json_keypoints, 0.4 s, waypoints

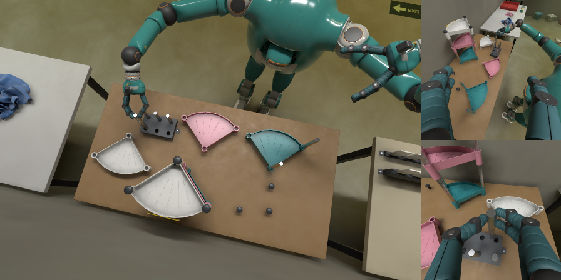R 653 -445 240, 76 32 -56, 40 -92 2, 10, tips 0 -13 145, 12 15 147, -12 13 146. L 347 206 578, 41 -70 -58, -86 -51 0, 126, tips 0 75 145, 12 -74 147, -12 -74 147. Base. Camera 817 -18 1208, -19 -10 -98, -42 91 -1
{"right": {"points": [561.0, -483.5, 307.2, 646.6, -431.4, 239.6, 658.6, -459.0, 240.1], "thumb": [0.0, -13.3, 145.4], "index": [11.5, 14.7, 147.2], "middle": [-11.5, 13.1, 146.3]}, "left": {"points": [297.2, 290.0, 647.4, 283.7, 168.8, 577.7, 409.8, 242.6, 577.9], "thumb": [0.0, 75.1, 145.4], "index": [11.5, -74.1, 146.5], "middle": [-11.5, -74.1, 146.5]}, "base": [0.0, 0.0, 0.000]}

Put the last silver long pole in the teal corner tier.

{"right": {"points": [530.3, -361.1, 339.6, 595.0, -286.0, 271.3, 608.9, -300.4, 271.5], "thumb": [0.0, 3.7, 137.4], "index": [11.5, -0.2, 141.3], "middle": [-11.5, 1.5, 141.2]}, "left": {"points": [297.1, 290.1, 647.4, 283.6, 168.9, 577.7, 409.7, 242.7, 578.0]}}
